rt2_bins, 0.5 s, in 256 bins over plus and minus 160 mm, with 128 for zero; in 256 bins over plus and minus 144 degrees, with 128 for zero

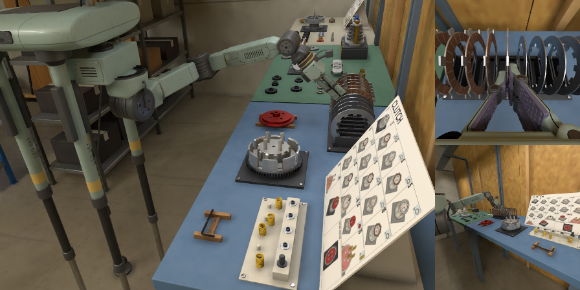R 865 306 136, 71 0 -71, 0 -100 0, 3. Base. Camera 834 -919 605, -29 82 -49, 95 29 -8

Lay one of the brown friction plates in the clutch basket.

0 123 128 148 128 128 128 255 128 128 128
